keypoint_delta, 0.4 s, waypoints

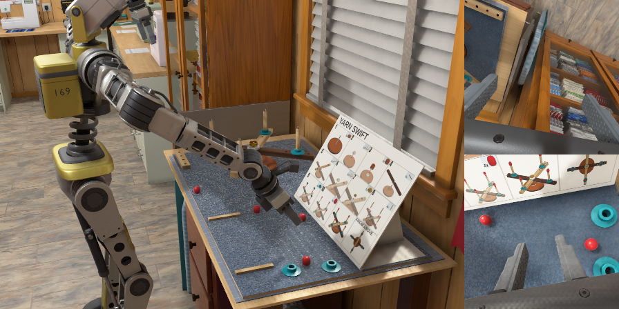R 143 672 1174, 54 82 21, 35 1 -94, 37. L -335 341 2002, 23 97 11, -43 0 90, 110. Base. Camera 778, -1 39 92, 100 2 0

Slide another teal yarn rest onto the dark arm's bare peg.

R487518402508501488498500494 L500500500 B500500500
